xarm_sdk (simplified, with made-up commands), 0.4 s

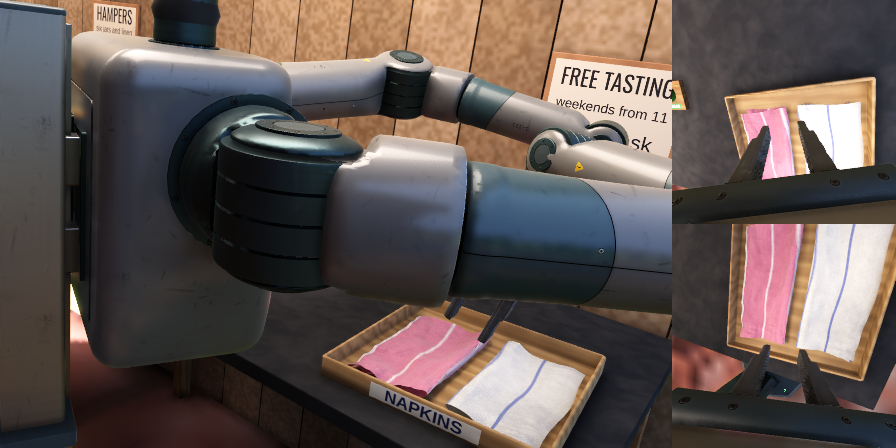R 464 -46 147, -13 26 -96, 45 -84 -30, 45. L 681 72 148, -13 26 -96, 45 -84 -29, 45. Base. Camera -117 -638 501, 48 83 -28, 88 -47 12
right.set_servo_cartesian([463.8, -45.7, 147.2, -162.8, -0.4, 27.9])
right.set_gripper_position(298)
left.set_servo_cartesian([680.7, 71.8, 147.9, -163.1, -0.4, 28.1])
left.set_gripper_position(299)
base.move(0.0, 0.0, 0.0)

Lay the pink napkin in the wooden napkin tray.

right.set_servo_cartesian([465.4, -47.1, 152.8, -163.7, -0.3, 28.0])
left.set_servo_cartesian([681.7, 69.9, 152.9, -163.7, -0.2, 28.2])
base.move(0.0, -0.1, 0.0)
